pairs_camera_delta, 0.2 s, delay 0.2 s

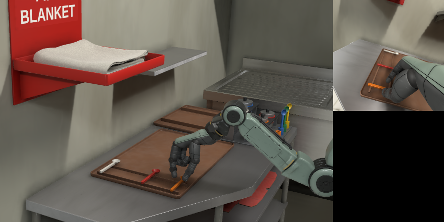R 44 202 1606, -24 97 2, -82 -21 54, 9, tips 19 36 149, 21 75 151, 8 52 90, -13 48 79. Base. Camera 716, 5 -95 -30

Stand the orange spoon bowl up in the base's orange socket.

position x=+1 y=+4 z=+2 rotation rx=-0.1 ry=-0.2 rz=+0.4 grip=-1 thumb thumb_x=+0 thumb_y=+0 thumb_z=+0 index index_x=+0 index_y=+0 index_z=+0 middle middle_x=+0 middle_y=+0 middle_z=+0 ring ring_x=+0 ring_y=+0 ring_z=+0 | base forward=+0 left=+0 turn_left=+0.0
